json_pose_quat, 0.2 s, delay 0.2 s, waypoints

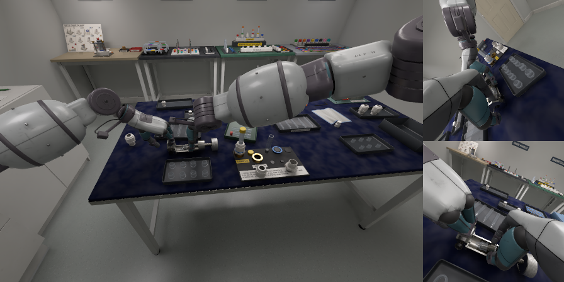R 787 73 37, -2 20 -98, 100 7 0, 12, tips 21 35 153, 23 79 155, 9 55 79. L 768 184 61, 26 -8 -96, -5 99 -10, 18, tips 21 -31 154, 23 -84 155, 8 -54 93. Base. Head -1 40. Camera 255 -2 504, 76 -2 -65, -2 -100 0
{"right": {"position": [0.787, 0.073, 0.037], "rotation": [0.074, -0.678, -0.728, -0.067], "gripper": 0.012, "thumb": [0.021, 0.035, 0.153], "index": [0.023, 0.079, 0.155], "middle": [0.009, 0.055, 0.079]}, "left": {"position": [0.768, 0.184, 0.061], "rotation": [0.132, -0.029, 0.990, -0.046], "gripper": 0.018, "thumb": [0.021, -0.031, 0.154], "index": [0.023, -0.084, 0.155], "middle": [0.008, -0.054, 0.093]}, "base": [0.000, 0.000, 0.000], "head": [-0.023, 0.703]}

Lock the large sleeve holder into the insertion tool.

{"right": {"position": [0.786, 0.071, 0.039], "rotation": [0.074, -0.674, -0.732, -0.065], "gripper": 0.000, "thumb": [0.022, 0.040, 0.152], "index": [0.024, 0.074, 0.154], "middle": [0.009, 0.054, 0.079]}, "left": {"position": [0.767, 0.186, 0.055], "rotation": [0.130, -0.036, 0.990, -0.041], "gripper": 0.016, "index": [0.023, -0.081, 0.155]}, "head": [-0.026, 0.704]}
